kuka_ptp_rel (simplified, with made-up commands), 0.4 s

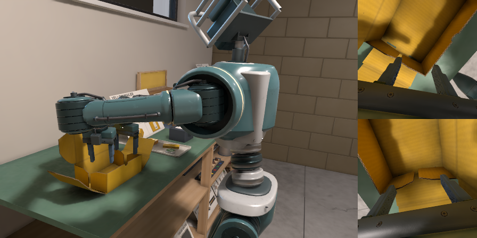R joints 68 24 -75 81 69 -92 -34, 510 -110 91, 0 -1 -100, 100 -3 0, 90. L joints 83 31 -93 93 86 -77 -8, 476 93 123, 1 -12 -99, -94 -33 3, 62. Torso joints 448. Base. Camera -160 870 526, 38 -89 -24, -91 -40 5

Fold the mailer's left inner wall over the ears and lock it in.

R: PTP_REL {A1 0.06, A2 -0.03, A3 0.01, A4 0.00, A5 0.03, A6 -0.08, A7 0.03}
R: GRIP(90.9)
L: PTP_REL {A1 -1.49, A2 15.54, A3 2.87, A4 5.09, A5 -1.91, A6 10.13, A7 20.22}
